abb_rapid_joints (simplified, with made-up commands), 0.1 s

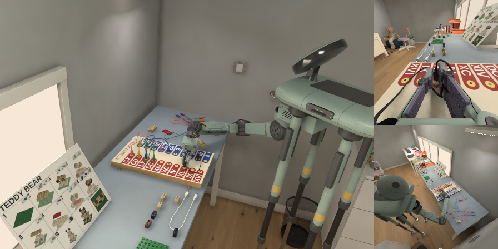R joints 18 62 -84 106 -55 54 -59, 460 464 851, -62 74 -26, 77 64 -4, 12. Torso joints 594. Base. Camera -531 1322 1749, 67 -57 -47, -62 -78 7
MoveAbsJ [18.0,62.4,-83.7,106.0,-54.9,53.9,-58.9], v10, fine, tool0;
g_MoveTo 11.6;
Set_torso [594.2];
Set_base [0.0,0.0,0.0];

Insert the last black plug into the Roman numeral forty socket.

MoveAbsJ [17.9,62.5,-84.4,105.8,-55.6,53.8,-58.8], v50, fine, tool0;
g_MoveTo 0.3;
Set_base [0.0,0.2,0.0];
